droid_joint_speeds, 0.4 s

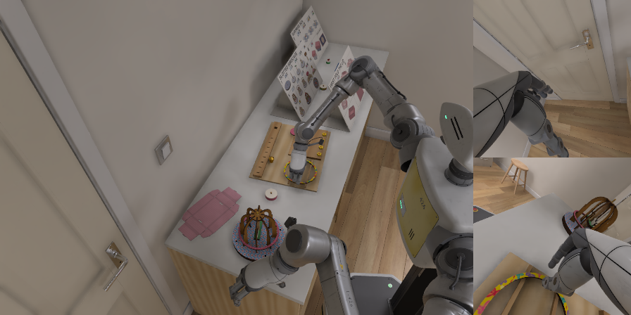R joints 35 91 -72 115 120 -31 -72, 418 -419 53, 0 0 -100, 25 97 0, 10, tips 15 32 135, 17 69 136, 7 47 80, -11 44 71. L joints 70 72 -50 137 65 -101 92, 569 248 414, 0 0 -100, -96 -29 0, 104, tips 9 10 133, 25 -112 135, 6 -113 135, -11 -113 131. Torso joints 801. Base. Camera 531 625 1310, 11 -68 -73, -99 -8 -7

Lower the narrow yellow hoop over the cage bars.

[-0.02, -0.07, 0.01, -0.09, 0.02, -0.02, -0.05, 0.91, 0.000, 0.000, 0.000, 0.000, 0.000, 0.000, 0.000, 0.000, 0.000, 0.000, 0.000, 0.000, 0.00, 0.00, 0.00, 0.00, 0.00, 0.00, 0.00, 0.00, 0.000, 0.000, 0.000, 0.000, 0.000, 0.000, 0.000, 0.000, 0.000, 0.000, 0.000, 0.000, 0.000, 0.000, 0.000, 0.000]
